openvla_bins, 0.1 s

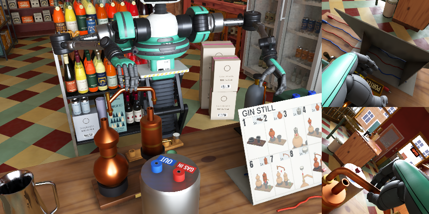R -106 -70 1004, 17 98 -4, 52 -13 -84, 11, tips 16 32 124, 20 59 125, 4 57 125, -13 56 122, -27 53 109. L 476 -82 1198, -49 87 -4, -84 -46 30, 60, tips 15 -9 124, 21 -84 126, 4 -84 126, -12 -84 122, -28 -86 109. Base. Camera 811, -3 -89 -46

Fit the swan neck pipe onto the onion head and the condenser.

125 127 113 128 127 128 0 128 128 128 128 128 128 128 128 128 128 128 128 128 128 128 128 128 128 128 128 128 159 128 128 128 128 128 128 128 128 128 128 128 128 128 128 128 128 128 128
